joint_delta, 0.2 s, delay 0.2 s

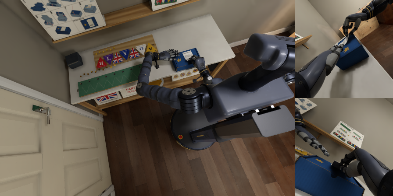R joints 0 18 -53 107 -86 -46 98, 482 -11 847, 85 18 -50, 51 1 86, 0, tips 15 42 123, 24 52 125, 5 52 125, -10 43 56, -22 42 51. L joints 48 42 -62 72 120 -59 -83, 549 157 799, 4 -34 -94, -9 93 -34, 29, tips 55 -104 74, 26 -143 97, 4 -153 102, -17 -145 98, -40 -123 85. Torso joints 679. Base. Camera -77 412 1806, 33 1 -94, -25 -96 -10

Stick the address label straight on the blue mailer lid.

R500499500501501500499500t500511496i498493497m500493496r500500500l500500500 L501451484516455547551501t500500500i500500500m500500499r500501501l500499500 B500500500
